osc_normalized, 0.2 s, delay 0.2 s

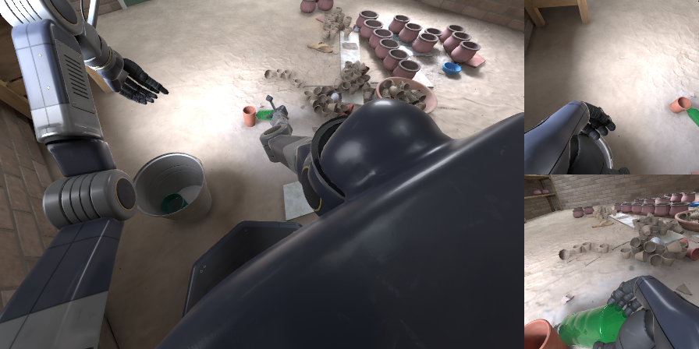R 613 -627 161, 70 -2 -71, -2 -100 1, 53, tips 16 12 125, 21 79 125, 4 81 125, -12 76 121, -27 76 109. L 616 -138 542, -28 -53 -80, -89 -18 43, 56, tips 15 -12 124, 21 -82 126, 4 -82 125, -12 -83 122, -27 -85 109. Camera 81 -46 864, 35 -33 -87, -68 -73 0

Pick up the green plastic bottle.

[0.013, 0.027, -0.006, 0.015, 0.000, 0.024, 0.22, 0.000, 0.000, 0.000, 0.000, 0.000, 0.000, 0.000, 0.000, 0.000, 0.000, 0.000, 0.000, 0.000, 0.000, 0.000, 0.000, -0.001, 0.000, 0.000, 0.000, 0.000, -0.16, 0.000, 0.000, 0.000, 0.000, 0.000, 0.000, 0.000, 0.000, 0.000, 0.000, 0.000, 0.000, 0.000, 0.000, 0.000]
